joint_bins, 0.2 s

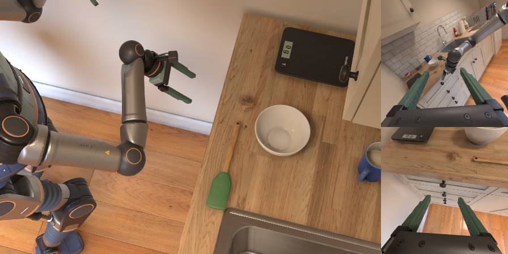R joints 60 30 -64 102 -157 104 93, 554 -203 163, 57 -35 -74, -62 -78 -10, 70. L joints 42 7 4 108 85 -98 129, 449 57 384, 14 -97 -21, -93 -5 -37, 80. Torso joints 328. Camera 82 -1012 1740, 23 39 -89, 86 -50 0

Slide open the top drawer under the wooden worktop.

142 124 97 93 140 100 144 223 128 128 128 128 128 128 128 255 127
